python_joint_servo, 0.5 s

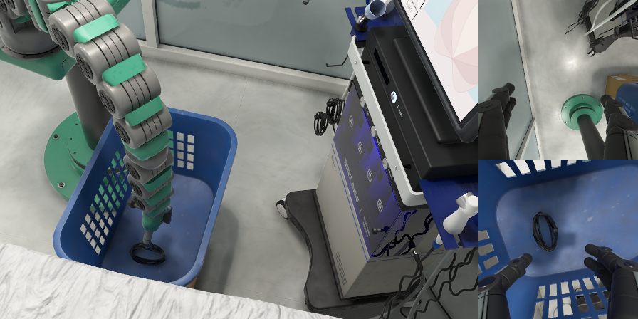R joints 25 27 0 25 -3 1 -113, 464 -411 436, -6 2 -100, -3 100 3, 80, tips 0 -49 145, 12 48 146, -12 48 147. L joints 15 14 1 22 -2 16 78, 618 383 804, 0 0 -100, 7 -100 0, 126, tips 0 75 145, 12 -74 147, -12 -74 147. Camera 876 -955 1779, -18 54 -82, 92 39 5
right.servo_j([0.445, 0.467, -0.003, 0.438, -0.057, 0.018, -1.979])
right.gripper.move(0.080)
right.move_thumb(0.000, -0.049, 0.145)
right.move_index(0.012, 0.048, 0.146)
right.move_middle(-0.012, 0.048, 0.147)
left.servo_j([0.270, 0.248, 0.022, 0.386, -0.043, 0.285, 1.370])
left.gripper.move(0.126)
left.move_thumb(0.000, 0.075, 0.145)
left.move_index(0.012, -0.074, 0.147)
left.move_middle(-0.012, -0.074, 0.147)

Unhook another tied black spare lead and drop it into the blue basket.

right.servo_j([0.277, 0.373, -0.007, 0.530, -0.044, -0.063, -1.912])
right.move_middle(-0.012, 0.048, 0.146)
